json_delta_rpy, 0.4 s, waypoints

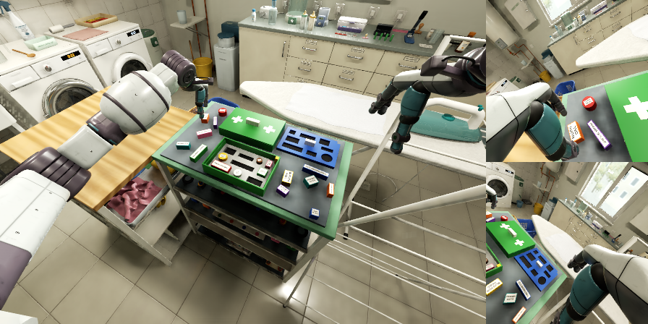R 606 -282 276, 0 0 -100, 100 0 0, 119, tips 21 -14 152, 30 130 154, 6 130 155. L 890 286 76, -1 0 -100, -100 -7 1, 41, tips 21 -16 154, 22 -100 155, 8 -54 93. Camera 194 11 575, 64 9 -77, 14 -99 0

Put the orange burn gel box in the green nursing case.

{"right": {"position": {"x": -0.5, "y": -0.1, "z": 0.3}}, "left": {"position": {"x": 0.8, "y": 0.1, "z": -5.4}, "rotation": {"roll": 0.1, "pitch": -0.6, "yaw": 0.5}, "thumb": {"thumb_x": 0.1, "thumb_y": 0.2, "thumb_z": 0.0}, "index": {"index_x": -0.2, "index_y": 0.4, "index_z": 0.0}, "middle": {"middle_x": 0.0, "middle_y": -0.1, "middle_z": -0.6}}}
